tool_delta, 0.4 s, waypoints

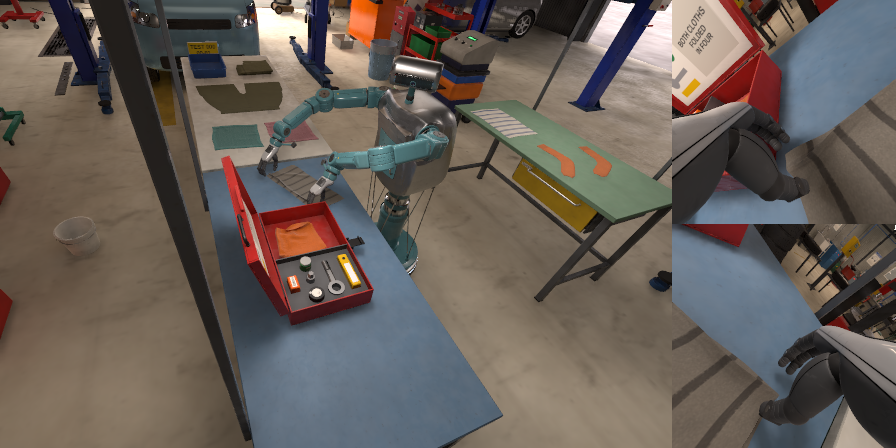R -251 994 1414, 0 100 -1, -67 -1 -74, 53, tips 15 13 124, 21 81 125, 4 80 125. L 0 993 1186, 0 100 0, 67 0 74, 54, tips 15 -12 124, 21 -80 125, 4 -80 125. Base. Camera 1030, 6 68 73, 100 -9 0

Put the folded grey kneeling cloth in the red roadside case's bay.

R505495448500500503499t500500500i500500500m500500500 L512492443500500510498t500499500i500500500m500499500 B500500500
